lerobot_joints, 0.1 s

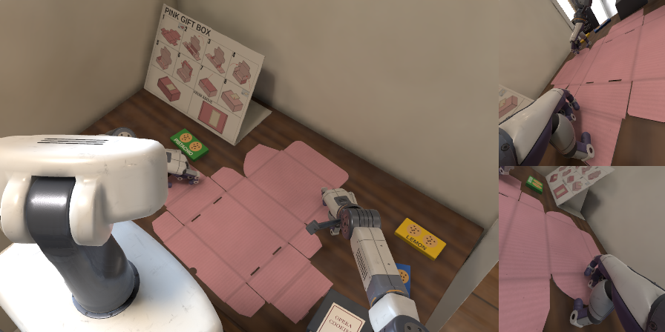R joints 53 17 -79 64 67 -28 -11, 627 21 762, 10 14 -99, 61 78 17, 31, tips 15 15 107, 16 78 108, 6 44 74, -10 40 66, -21 39 60. L joints -12 61 -11 93 103 -39 -66, 435 380 765, 13 -12 -98, -67 72 -18, 30, tips 16 -15 107, 16 -78 108, 6 -44 74, -10 -40 66, -21 -39 60. Torso joints 725. Base. Camera -14 -301 1866, 45 42 -79, 67 -74 -1
{"right_j1.pos": 53.3, "right_j2.pos": 17.4, "right_j3.pos": -78.6, "right_j4.pos": 63.6, "right_j5.pos": 67.2, "right_j6.pos": -28.2, "right_j7.pos": -10.6, "right_grip.pos": 32, "right_thumb_x.pos": 15.4, "right_thumb_y.pos": 15.3, "right_thumb_z.pos": 107.1, "right_index_x.pos": 16.1, "right_index_y.pos": 78.4, "right_index_z.pos": 107.6, "right_middle_x.pos": 6.0, "right_middle_y.pos": 43.6, "right_middle_z.pos": 74.3, "right_ring_x.pos": -9.8, "right_ring_y.pos": 40.2, "right_ring_z.pos": 66.1, "right_little_x.pos": -21.3, "right_little_y.pos": 39.3, "right_little_z.pos": 59.7, "left_j1.pos": -11.9, "left_j2.pos": 60.5, "left_j3.pos": -10.9, "left_j4.pos": 93.5, "left_j5.pos": 102.7, "left_j6.pos": -39.0, "left_j7.pos": -65.9, "left_grip.pos": 32, "left_thumb_x.pos": 16.5, "left_thumb_y.pos": -15.2, "left_thumb_z.pos": 107.0, "left_index_x.pos": 16.1, "left_index_y.pos": -77.7, "left_index_z.pos": 107.9, "left_middle_x.pos": 6.0, "left_middle_y.pos": -43.6, "left_middle_z.pos": 74.4, "left_ring_x.pos": -9.6, "left_ring_y.pos": -40.1, "left_ring_z.pos": 65.9, "left_little_x.pos": -21.2, "left_little_y.pos": -39.4, "left_little_z.pos": 59.6, "t1.pos": 724.7, "forward.pos": 0.0, "left.pos": 0.0, "turn_left.pos": 0.0}

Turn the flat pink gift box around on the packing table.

{"right_j1.pos": 55.0, "right_j2.pos": 10.0, "right_j3.pos": -77.1, "right_j4.pos": 52.0, "right_j5.pos": 66.9, "right_j6.pos": -27.0, "right_j7.pos": -10.2, "right_grip.pos": 32, "right_thumb_x.pos": 14.9, "right_thumb_y.pos": 15.6, "right_thumb_z.pos": 107.0, "right_index_x.pos": 15.4, "right_index_y.pos": 78.6, "right_index_z.pos": 107.4, "right_middle_x.pos": 6.0, "right_middle_y.pos": 42.9, "right_middle_z.pos": 74.3, "right_ring_x.pos": -9.8, "right_ring_y.pos": 40.3, "right_ring_z.pos": 65.4, "right_little_x.pos": -21.5, "right_little_y.pos": 38.5, "right_little_z.pos": 59.7, "left_j1.pos": -11.8, "left_j2.pos": 59.0, "left_j3.pos": -10.9, "left_j4.pos": 91.9, "left_j5.pos": 103.8, "left_j6.pos": -39.8, "left_j7.pos": -68.3, "left_grip.pos": 35, "left_thumb_x.pos": 18.6, "left_thumb_y.pos": -11.7, "left_thumb_z.pos": 107.0, "left_index_x.pos": 16.1, "left_index_y.pos": -77.6, "left_index_z.pos": 107.6, "left_middle_x.pos": 6.0, "left_middle_y.pos": -43.3, "left_middle_z.pos": 74.6, "left_ring_x.pos": -9.6, "left_ring_y.pos": -40.0, "left_ring_z.pos": 66.5, "left_little_x.pos": -21.1, "left_little_y.pos": -39.4, "left_little_z.pos": 59.7, "t1.pos": 724.1, "forward.pos": 0.0, "left.pos": -0.1, "turn_left.pos": 0.0}
